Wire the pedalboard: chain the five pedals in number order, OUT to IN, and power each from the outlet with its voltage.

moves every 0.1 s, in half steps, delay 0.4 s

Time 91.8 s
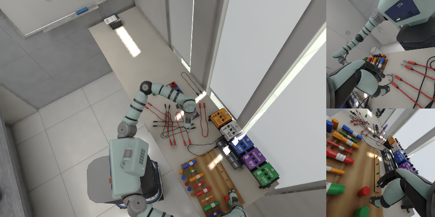C564 R569853263500600500512500599035t513516605i518563605m503563605e501823219 L508834372500600500506500600020t513477604i518444605m503444605e445783422

R496524501t500504500i500497500m500497500
R496510501t500506500i500495500m500495500
Rt500506500i500495500m500495500
Rt500505500i500495500m500495500
Rt500504500i500495500m500495500
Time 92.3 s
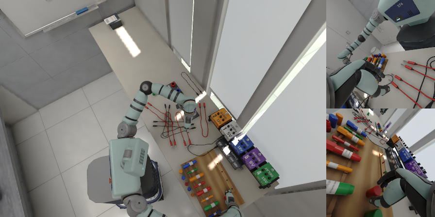C564 R566862264500600500512500599035t513516605i518563605m503563605e498829215 L508834372500600500506500600020t513477604i518444605m503444605e445783422

Rt500504500i500495500m500495500
Rt500499500i500494500m500495500
Rt500503499i499498499m500499499
Rt500509498i499497499m500499499
Rt501514496i499496498m500499499
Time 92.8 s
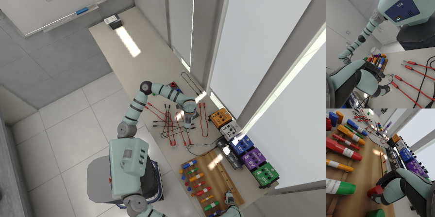C564 R566863264500600500512500599020t513523605i518556606m503556605e498830215 L508834372500600500506500600020t513477604i518444605m503444605e445783422

Rt501512497i500494498
Rt501511497i500492498m500495499
Rm500495498
hold
hold
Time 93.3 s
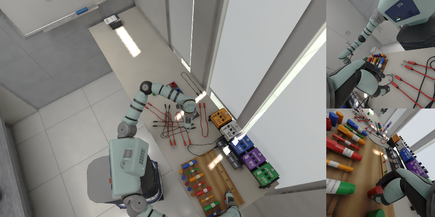C564 R566863264500600500512500599018t513524604i518555605m503556605e498830215 L508834372500600500506500600020t513477604i518444605m503444605e445783422

hold
R496476501
R493452504
R475432515
R451422532
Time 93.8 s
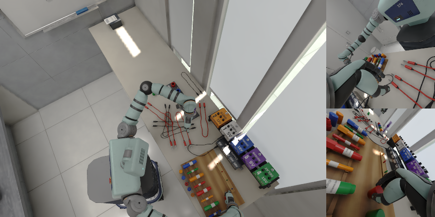C564 R566863264500600500512500599017t513524604i518554606m503555605e498830215 L508834372500600500506500600020t513477604i518444605m503444605e445783422

R426442547
R409470560
R400488565
R398496567
R399498569
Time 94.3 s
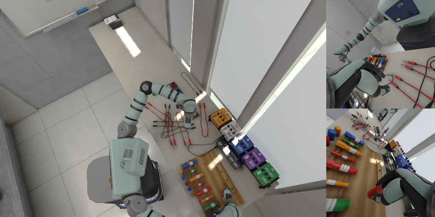C564 R559849268501600499513500599017t513524604i518554606m503555605e497824212 L508834372500600500506500600020t513477604i518444605m503444605e445783422

R396498568
R396498568
R396498568
R399498569
R399498569
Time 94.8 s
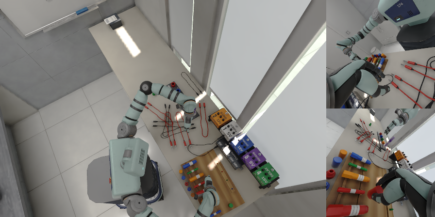C564 R532847286501600499513501599017t513524604i518554606m503555605e493823205 L508834372500600500506500600020t513477604i518444605m503444605e445783422

R398502567
R400510565
R415534554
R436560540
R465568522
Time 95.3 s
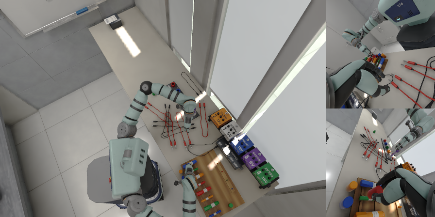C564 R505847305501600499513501599017t513524604i518554606m503555605e496820210 L508834372500600500506500600020t513477604i518444605m503444605e445783422

R487560506
R496540499
R498518499
hold
hold
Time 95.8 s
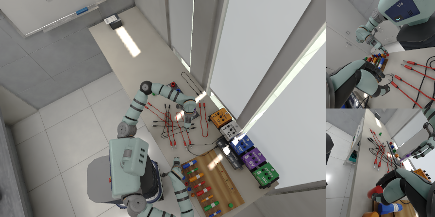C564 R488861316500600500513500599017t513524604i518554606m503555605e502826222 L508834372500600500506500600020t513477604i518444605m503444605e445783422

hold
R499498498
Rt500508498i499494498m501497499 L499498498500502500500
Rt500503500i500498500m500499500 L500504494500516500500
Rt500499500i500501500m500501500 L503510489500532500500
Rt500499500i500502500 L510520483500546500500
Rt500499500i500502500m500502500 L514530475500558500500
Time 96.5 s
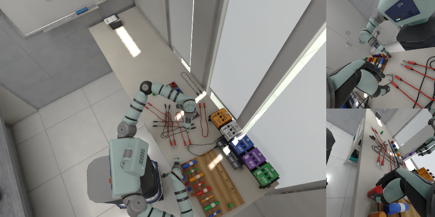C564 R488865316500600500512500599017t513524604i518554606m503555605e501831221 L508834372500600500506500600020t513477604i518444605m503444605e445783422

Rt500498500i500502500m500503500 L515532473500564500500
R498492499t500495500i500506500m500506500 L513530473499566498500
R496476499i500506500 L512530474501566498500
R502460499500502500500t500504500i500496500m500496500 L512532474501566498500
R528448496500508500500t501506499i500495499m500498499 L512534474500566500500
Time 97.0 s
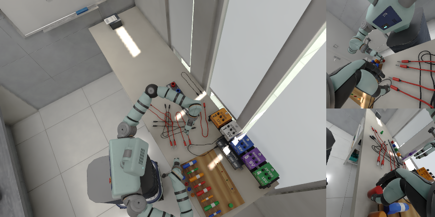C564 R488865316500600500512500599021t512522605i518556606m503557605e501831221 L510839368499600500539501592020t513477604i518444605m503444605e455786415

R554440493501512502500t501510498i500493498m500497499 L510536475500564500500
R558426492501514502500t500502500i500498500m500496500 L505536474499556498500e534512437
R550414494500512500500t500501500i500499500m500499500 L500536477499546498500
R554424493499514498500t500503500i500497500m500499500 L491530482501526498500
R562446493499516498500t500498500i499500500 L486524487
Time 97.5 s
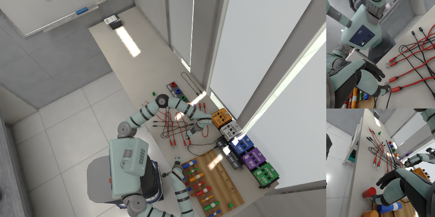C564 R491858315500600500515500599023t513522605i518557606m503558605e501825221 L514849362499600500586501551020t513477604i518444605m503444605e471790399

R557472495500514500500t500502500i500498500m500498500 L490514494
R542494495500510500500t500498501i500501501m500499501 L496502499
R522502496499506498500t500501500i500499500m500501500
Rt500498500i500501500m500499500
Ri500501500
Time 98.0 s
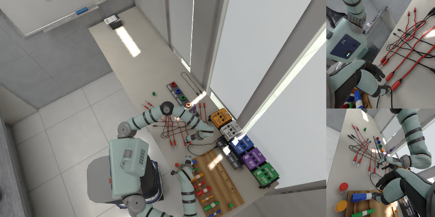C564 R508839313500600500528500596015t513527604i518553605m503556605e501813220 L514858356500600500598500519020t513477604i518444605m503444605e477793389

hold
hold
hold
R498498501
R499498502
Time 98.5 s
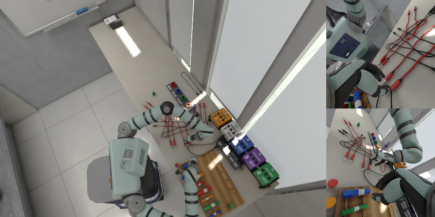C564 R514839312500600500533500594017t513525604i518553605m503555605e501813220 L514859356500600500598500520020t513477604i518444605m503444605e477793390

hold
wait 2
L495518512500498500500
L493540521498496501500
L494550516
L496550507t500497500i500502500m500502500
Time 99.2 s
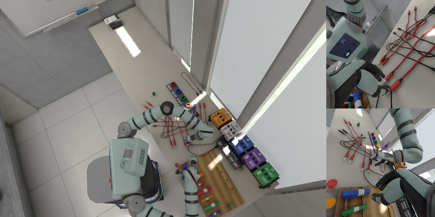C564 R514839313500600500533500594017t513524604i518554605m503554605e501813220 L514859356500600500598500520020t513477604i518444605m503444605e477793390

L496534501t500495500i500504500m500505500
L496516501
L496504501t500496500i500504500m500505500
Lt500496500i500504500m500505500
R498498501 L498502501t500495500i500504500m500505500
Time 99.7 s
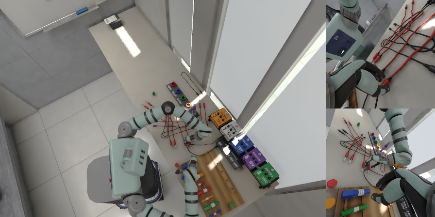C564 R514839313500600500533500594017t513524604i518554605m503554605e501813220 L514870359500600499598501522018t513476604i518445605m503445605e477799392

Lt500499500i500505500m500499500
Lt501493498i500503499m500502499
Lt501486495i499507497m501505497
Lt502480493i499510495m501507497
Lt502481493
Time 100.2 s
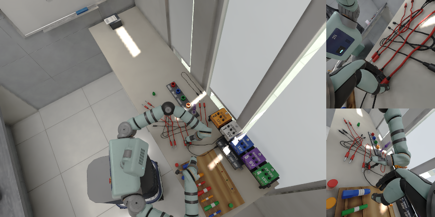C564 R514839313500600500533500594017t513524604i518554605m503554605e501813220 L514871359500600499598500522011t513473605i518450606m503451606e478801393

Li499511496m500507497
Li499510496
R497498503502502499500t500499500i500502500m500501500 L495500504
R491502521502514499500 L491496519
R486508545500528500500i500501500 L486488541
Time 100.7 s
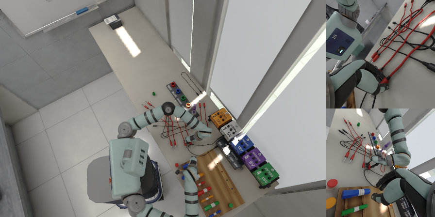C564 R514839313500600500533500594017t513524604i518554605m503554605e501813220 L514871359500600499598500522009t513472604i518451605m504451605e478801392

R476514573498540501500e525488576 L489466559500498500500
R469518591500550500500e527482605 L496446568500496500500
R469520598501554498500e520474619 L504432559500492500500
R471524597499556498500 L512422544500488500500
R471526597500556500500 L520416536502484501500
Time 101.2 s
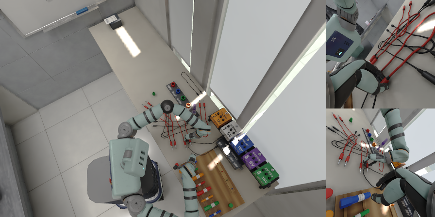C564 R512841319499600500546500589019t513523604i518556605m503555605e503812224 L512870365500600499598500522008t513472604i517451605m503451605e476800396

R472530595502554499500 L522418527502482501500
R481534582501546498500 L517436516500486500500
R491536565501538498500 L511458509500490500500
R501534533502522499500 L505476503
R510526506
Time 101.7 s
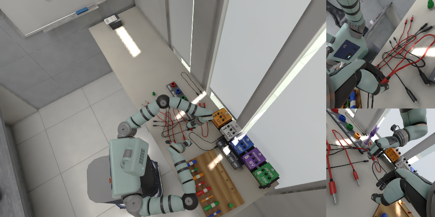C564 R505848346499600499584501554020t513523604i518555605m503555605e506803257 L516850378500600499595500532008t513472604i517451605m503451605e471790400

R509514495 L498498494502500499500
L496498495
Lt500482494i500511496
hold
hold
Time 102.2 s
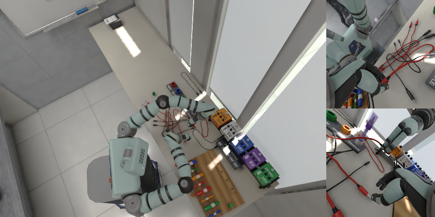C564 R504857357500600500594500534020t513523604i518555605m503555605e501803277 L519842381500600499592501538008t513472604i517451605m503451605e471787397

hold
R498496494 L496498495
L494498493
R499496496 L495498495
hold
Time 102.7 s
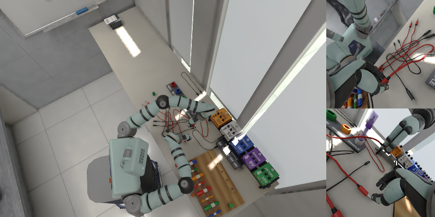C564 R505858357500600500594500534020t513523604i518555605m503555605e501804277 L519843381500600499592500538008t512472605i518451605m503451605e471787397

hold
hold
R495504514500502500500
R493516527500504500500
R492532525
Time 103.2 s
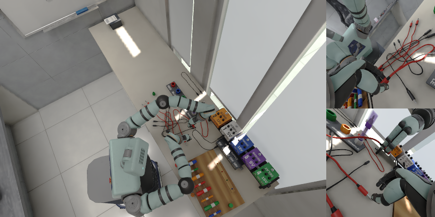C564 R505858357500600500594500534020t513523604i518555605m503555605e502804276 L518843380500600499592500538008t512472605i518451605m503451605e470787397

R494544516
R496546507
R498540501t500502500i500497500m500498500
R497526497t500505500i500495500m500495500
R497512497i500495500
